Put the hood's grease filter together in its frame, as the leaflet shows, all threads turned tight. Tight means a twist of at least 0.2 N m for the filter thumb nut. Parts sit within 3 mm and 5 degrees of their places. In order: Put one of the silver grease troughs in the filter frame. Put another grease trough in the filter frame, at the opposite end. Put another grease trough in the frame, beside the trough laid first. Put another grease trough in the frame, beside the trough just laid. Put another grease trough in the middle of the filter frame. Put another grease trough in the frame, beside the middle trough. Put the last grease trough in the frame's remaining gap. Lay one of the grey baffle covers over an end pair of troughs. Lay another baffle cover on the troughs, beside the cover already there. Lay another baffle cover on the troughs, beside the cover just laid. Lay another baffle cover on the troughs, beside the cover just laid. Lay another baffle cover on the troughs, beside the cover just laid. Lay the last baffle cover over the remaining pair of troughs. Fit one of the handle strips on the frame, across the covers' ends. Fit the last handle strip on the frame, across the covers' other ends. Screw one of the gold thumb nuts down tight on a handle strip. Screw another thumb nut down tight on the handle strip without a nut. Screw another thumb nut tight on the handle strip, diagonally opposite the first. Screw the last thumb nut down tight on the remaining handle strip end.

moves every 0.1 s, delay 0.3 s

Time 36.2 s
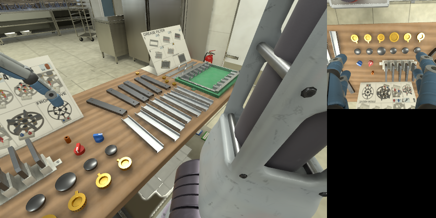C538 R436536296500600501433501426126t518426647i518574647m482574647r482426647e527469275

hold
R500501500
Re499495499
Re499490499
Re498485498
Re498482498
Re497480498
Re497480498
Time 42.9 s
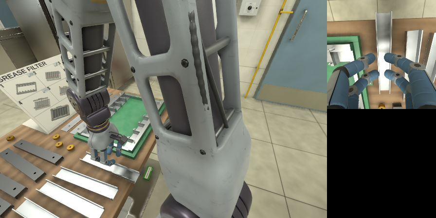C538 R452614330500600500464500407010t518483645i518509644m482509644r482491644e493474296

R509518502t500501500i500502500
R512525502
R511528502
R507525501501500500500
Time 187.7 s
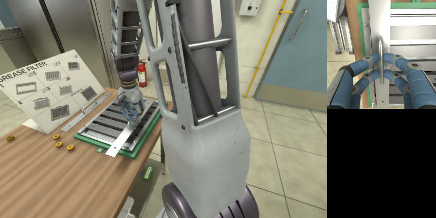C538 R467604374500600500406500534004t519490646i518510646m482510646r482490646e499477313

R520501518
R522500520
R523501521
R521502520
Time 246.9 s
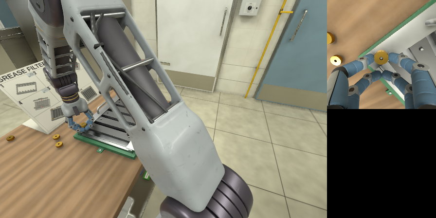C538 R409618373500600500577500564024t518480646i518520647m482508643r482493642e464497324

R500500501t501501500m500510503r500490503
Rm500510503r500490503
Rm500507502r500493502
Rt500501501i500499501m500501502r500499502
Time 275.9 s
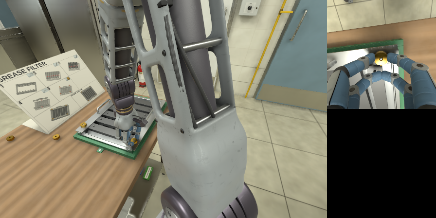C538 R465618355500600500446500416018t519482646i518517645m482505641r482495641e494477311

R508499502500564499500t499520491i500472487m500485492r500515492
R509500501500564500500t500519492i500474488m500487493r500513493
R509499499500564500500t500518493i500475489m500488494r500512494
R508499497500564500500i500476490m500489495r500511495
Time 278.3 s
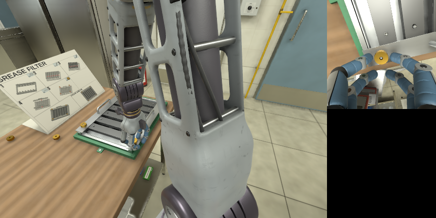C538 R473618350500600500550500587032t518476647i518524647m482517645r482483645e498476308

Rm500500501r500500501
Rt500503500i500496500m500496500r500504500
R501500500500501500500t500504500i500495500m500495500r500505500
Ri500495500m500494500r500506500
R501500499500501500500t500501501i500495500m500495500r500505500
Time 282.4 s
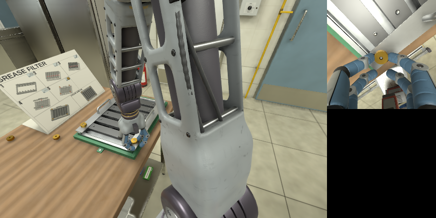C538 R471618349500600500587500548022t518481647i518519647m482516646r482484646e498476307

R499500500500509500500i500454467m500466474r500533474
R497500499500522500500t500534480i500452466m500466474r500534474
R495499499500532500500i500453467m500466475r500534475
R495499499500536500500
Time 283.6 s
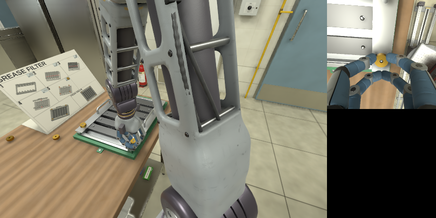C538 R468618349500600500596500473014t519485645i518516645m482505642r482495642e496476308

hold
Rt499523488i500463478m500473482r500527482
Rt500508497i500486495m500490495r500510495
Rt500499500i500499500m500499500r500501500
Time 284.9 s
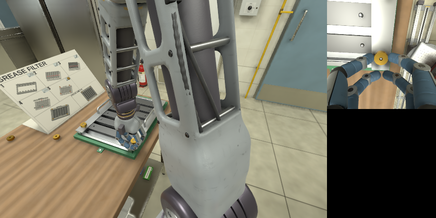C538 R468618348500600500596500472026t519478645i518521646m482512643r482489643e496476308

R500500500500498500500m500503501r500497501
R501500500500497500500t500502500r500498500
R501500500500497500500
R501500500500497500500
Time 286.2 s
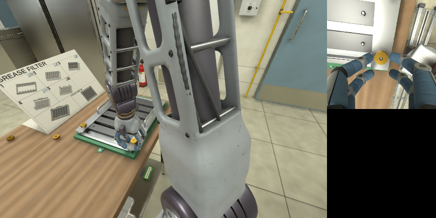C538 R468618348500600500598500478028t519478647i518522647m482522647r482478646e496476307

R500500500500501500500t500508497i500489496m500491497r500509497
R499501500500503500500t500523490i500470485m500473486r500526486
R498501500500510500500t500534481i500455471m500461472r500539473
R497500501500519500500t500535479i500452466m500465473r500535474
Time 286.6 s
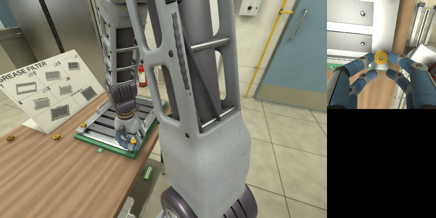C538 R468618348500600500597500477023t519480647i518519648m482516647r482484647e496476307

R497500501500524500500i500452467m500468476r500532477
R497500501500523500500t500534480i500453468m500469477r500531478
R498499501500515500500
R499499500500507500500
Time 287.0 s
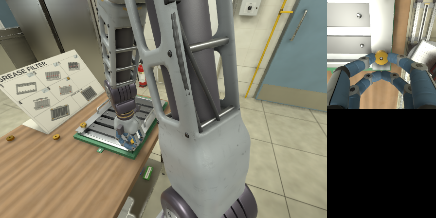C538 R467618348500600500593500464018t518483646i518517646m482504641r482495641e496476308

hold
R500500500
hold
Rt501518493i500473488m500483491r500517491
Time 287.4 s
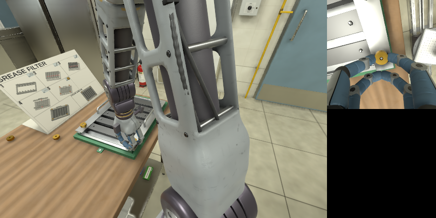C538 R466618349500600500584500445018t516483646i518517646m482504641r482495641e495476308

R501499501500499500500t499500500i500500501m500499500r500501500
R501499501500498500500t499499500m500501500r500499500
R501500501500497500500i500501500
R501501500500497500500t500500499m500500499r500500499
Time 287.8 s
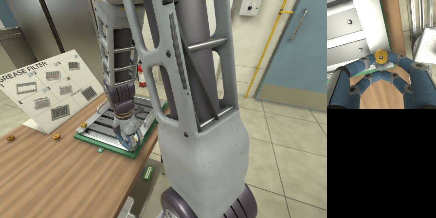C538 R466618348500600500583500445019t517483646i518518647m482505642r482495641e495476308

R501500500500497500500t501500499i500500499
R501495500t501496499i500504499m500504500r500496500
R500487500500499500500t502494500i500505499m500512503r500489503
R496477501500497500500t501496501i500503500m500510503r500491503
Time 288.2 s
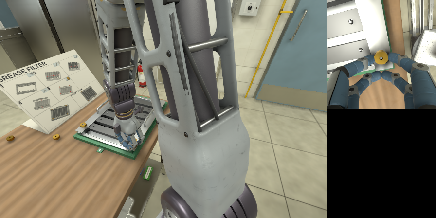C538 R466618348500600499585500448023t516480646i518520647m482507642r482493642e495476308

R489467503500492500500i500502500m500511503r500489503
R476468506500483500500t501500500m500508502r500492502
R460478509500471500500r500493502
R447491512500462500500t501500500m500504501
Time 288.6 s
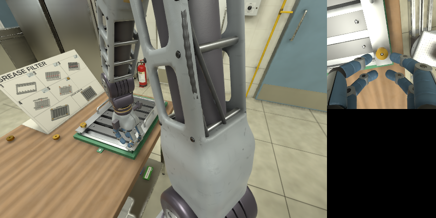C538 R465612349500600500587500451033t517475646i518524647m482516644r482484644e498475304

R443497512500459501500
R443500512500459501500
R443500512500459501500
R443501512500459501500
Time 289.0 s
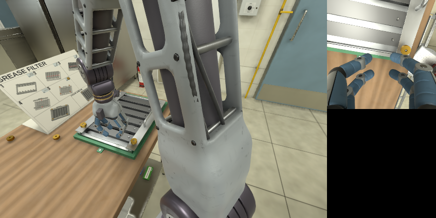C538 R449604353501600500600499492033t518475646i518524647m482523646r482477646e495475302

R443501512500459501500
R443501513500458501500
R443501513500458501500
R443505512500459501500r500499500
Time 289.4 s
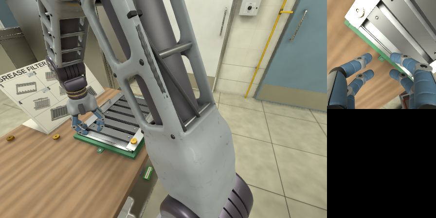C538 R425604358500600500588500547033t519475647i518524647m482524646r482476646e482481309

R443511512500459501500
R446518512500461501500
R451523511500464501500
R459523509500470501500
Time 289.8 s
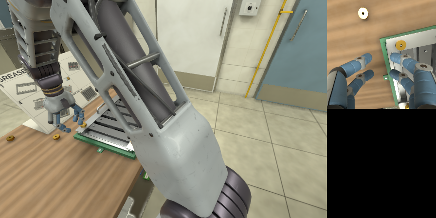C538 R402605363501600500547500588033t519475647i518524647m482524646r482476646e467490315

R470519507500477501500
R482511504501486501500
R492505501
R498500500500499501500
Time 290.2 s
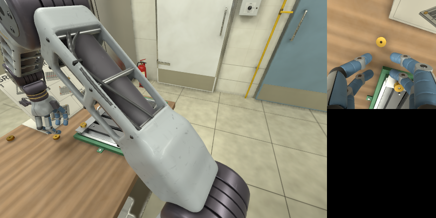C538 R384613367501600499502501600033t519475647i518524647m482524646r482475646e453504321

hold
hold
R500500501500494500500
R499500502500487500500
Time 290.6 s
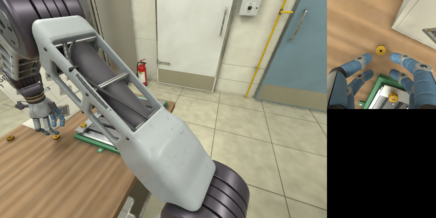C538 R380615368500600500493500600033t519475647i518524647m482524646r482475646e449508322

R498501503500478500500
R498501503500471500500
R498500504500465500500
R497500505500462500500
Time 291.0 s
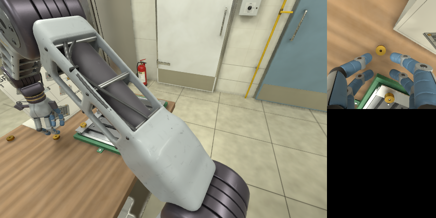C538 R380615368500600500481500598033t519475647i518524647m482524646r482475646e449508322

R497500505500463501500
R498501504500466501500
R499499503501474500500
R498500502501482500500
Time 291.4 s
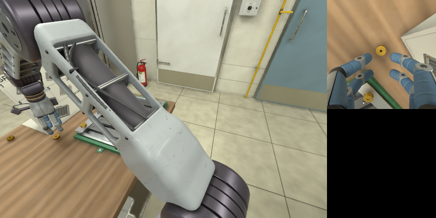C538 R379615370500600500437501578033t519475647i518524647m482524646r482475646e448510323

R499500501500490500500
hold
R500500500
hold
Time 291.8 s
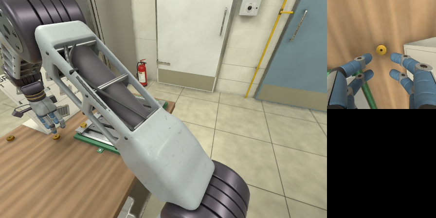C538 R378615371500600500415500553033t519475647i518524647m482524646r482475646e448510324

hold
R500508500500497500500
R499517500500494500500
R499524500500494500500
R499523500500495500500t500502500i500498500m500499500r500501500
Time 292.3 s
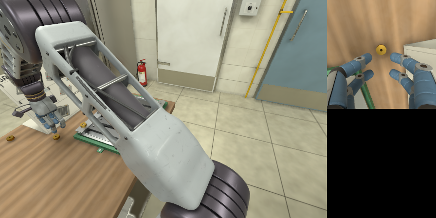C538 R378615371500600500414500551033t519475647i518524647m482524646r482475646e448511324

R500520500t500505500i500495500m500496500r500504500
R500516500
R500509500t500505500i500495500m500496500r500504500
R500504500t500501500i500499500m500499500r500501500
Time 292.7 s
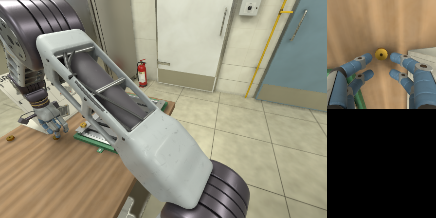C538 R378624371500600500410500544031t519476647i518523647m482523646r482476646e446514325

R500501500t500513495i500481492m500482493r500518493
Rt500525488i500464481m500466482r500534482
Rt500530483i500458474m500461476r500539476
Rt500527486i500463479m500478487r500522487
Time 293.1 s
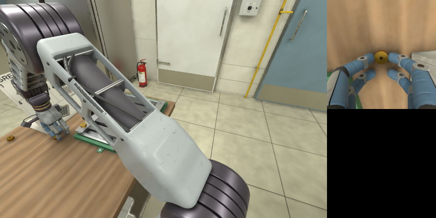C538 R378628371500600500410500544024t519480647i518520647m482519646r482480646e444516326

Rt500525489i500467483m500482491r500518491
R500496500t500520491i500471486m500487494r500514494
R500488500t500519492i500473488m500489495r500512495
R500476500t500517494i500476490m500491496r500510496
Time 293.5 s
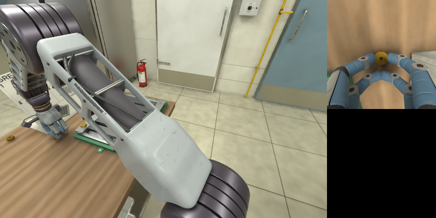C538 R378628371500600500410500544019t519483645i518517645m482504640r482494640e444516326

R500464500t500515495i500479492m500494498r500507498
R508458504500495500500t500513496i500481493m500496499r500505499
R524458512500488500500t500510497i500485495m500499500r500501500
R541468520500480500500t500508498i500488497m500502501r500498501
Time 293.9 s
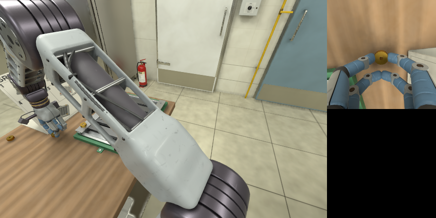C538 R378621371500600500410500544019t519482646i518518646m482505641r482494642e446514325

R553483526500474500500t500506498i500491498m500505502r500495502
R559496529500470500500t500505498i500493498m500506502r500494502
R562500530500469500500t500504498i500495498m500507502r500493502
R562500529500469500500t500503499m500506502
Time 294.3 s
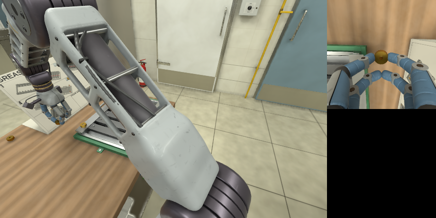C538 R389607377500600500403500525021t519482647i518518647m482507643r482492643e454504324

R561500529500469500500i500496498r500495501
R561500529500469499500i500494498m500501500r500499500
R560500529501469499500t500506498i500492498m500497499r500503499
R561499529501469500500t500508497i500489497m500494498r500506498
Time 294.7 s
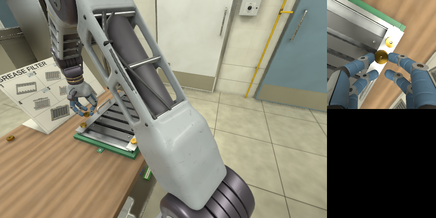C538 R414607388499600500402499482022t519481647i518519647m482514645r482486645e468497328

R561499529500469500500t500509497i500488496m500494498r500506498
R561500530500469499500t500508498i500489497
R560501529500469499500t500506498i500491497m500501500r500499500
R561500529501470500500t500504498i500493498m500504501r500496501
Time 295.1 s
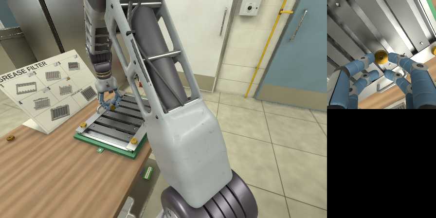C538 R439606400499600500418499443021t519482647i518519647m482512644r482488644e480493333

R561500529501470500500t500503499i500494498m500505502r500495502
R559503528501470500500i500496499m500505502r500495502
R555508527500471499500t500505498i500493497m500501500r500499500
R546510522500476499500t500508498i500490497m500497499r500504499
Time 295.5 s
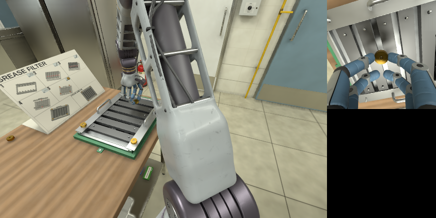C538 R464607412499600500449500414021t519481647i518519647m482512644r482488644e492492338

R534511516500483499500t500507498i500491497r500504499
R520508509501490500500t500509497i500487496m500494498r500506498
R508505504t500508497i500489496m500497499r500503499
R502501501t500506498i500491497m500501500r500499500
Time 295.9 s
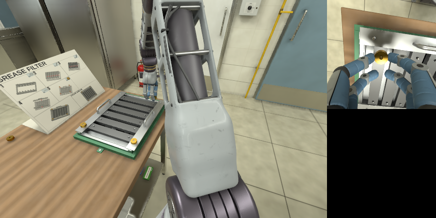C538 R485610421500600499484499401021t519481647i518519647m482513645r482487644e502495344

Rt500505498i500493498m500504501r500496501
Rt500504499i500495499m500505502r500495502
Rt500503499i500496499m500505502r500495502
R503501499500499500500t500504499i500495499m500502501r500497501
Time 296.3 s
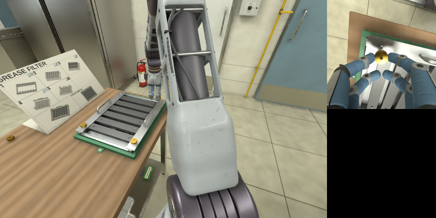C538 R489611423500600500490500401021t519482647i518519647m482510644r482490644e504496347

R506502499500498500500
R508503499500499500500t500503499m500501500
R506504499500501500500r500499500
R504504499i500495498
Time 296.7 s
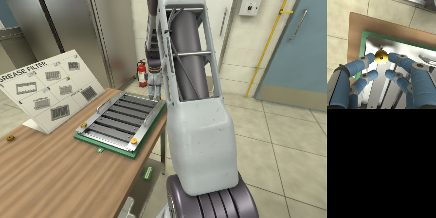C538 R489612423500600500491500400022t519481647i518519647m482515645r482485645e504496346

R502505500
R501505500t500505499i500493498m500498500r500502500
R500505500t500507498i500490497m500495499r500505499
R500505500t500508497i500489496m500494498r500506498
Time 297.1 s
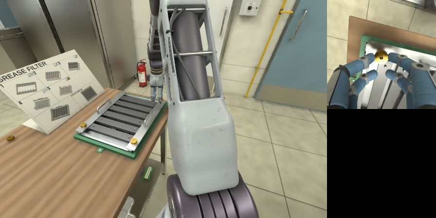C538 R491613423500600500490500400022t519481647i518519647m482515645r482484645e505496347

R500506500t500506498i500491497m500497499r500503499
R500506500t500505498i500493498m500501500r500499500
R500505501500504500500i500492497m500501500r500499500
R501503504500525500500t500509496i500486495m500496498r500504498
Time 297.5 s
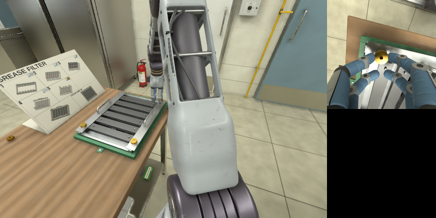C538 R492616423500600500490500400021t519482647i518519647m482511644r482489644e505497348

R503501507500548499500t500513495i500481493m500490496r500510496
R505500508500561499500t500515494i500477491m500487494r500513494
R506500507500563500500t500516494i500476490m500489495r500511495
R508500506500563500500t500515494i500478491m500492497r500508497
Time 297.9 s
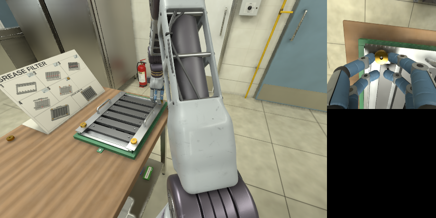C538 R492617424500600500469500405020t518482646i518519647m482509643r482490643e505498349

R509500504500564500500t500514495i500480492m500495498r500505498
R509500502500564500500t500512496i500482493m500497499r500503499
R509499500500564500500t500510496i500484494m500499499r500502499
R509500498500563500500t500509496i500487495m500501500r500499500
